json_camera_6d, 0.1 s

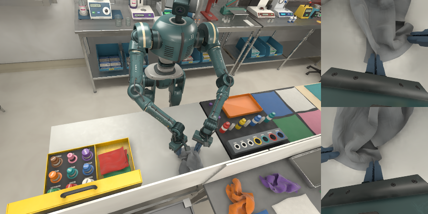R 112 279 1015, 9 78 62, -71 49 -50, 3. L 227 265 1046, -25 80 55, -90 -41 18, 2. Base. Camera 961, 13 -62 -77
{"right": {"position": [0.112, 0.279, 1.015], "rotation": [0.693, 0.398, -0.601, -0.715, 0.489, -0.500], "gripper": 0.003}, "left": {"position": [0.227, 0.265, 1.046], "rotation": [-0.367, 0.446, -0.816, -0.896, -0.405, 0.182], "gripper": 0.002}, "base": [0.000, 0.000, 0.000]}

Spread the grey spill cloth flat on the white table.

{"right": {"position": [0.111, 0.282, 1.019], "rotation": [0.692, 0.402, -0.599, -0.716, 0.490, -0.498], "gripper": 0.003}, "left": {"position": [0.227, 0.267, 1.050], "rotation": [-0.364, 0.454, -0.813, -0.899, -0.399, 0.180], "gripper": 0.003}, "base": [0.000, 0.000, 0.000]}
